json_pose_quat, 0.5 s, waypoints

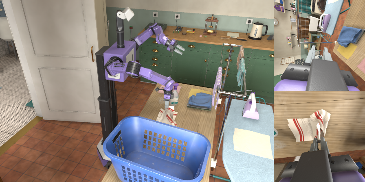R 507 -221 970, 1 -5 -100, 7 -100 5, 13. L 546 146 1295, 90 -4 -43, -43 2 -91, 28. Base. Camera 733 -1700 2032, -26 81 -53, 95 30 -1
{"right": {"position": [0.507, -0.221, 0.970], "rotation": [0.026, 0.999, 0.037, 0.003], "gripper": 0.013}, "left": {"position": [0.546, 0.146, 1.295], "rotation": [0.371, -0.586, 0.608, -0.387], "gripper": 0.028}, "base": [0.000, 0.000, 0.000]}

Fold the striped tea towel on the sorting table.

{"right": {"position": [0.508, -0.333, 0.955], "rotation": [-0.009, 0.999, 0.033, 0.000], "gripper": 0.009}, "left": {"rotation": [0.371, -0.586, 0.608, -0.386]}}
